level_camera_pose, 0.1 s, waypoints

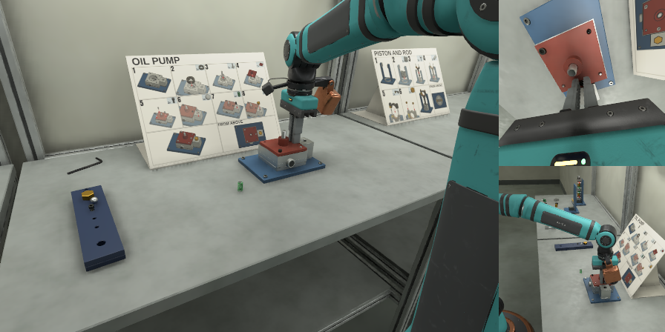R 133 299 776, -1 100 0, -38 0 93, 9. Camera 375, 2 45 89, 100 -3 0
R533575444499600500462500593009

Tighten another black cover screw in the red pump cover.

R533575444499600500501500600000
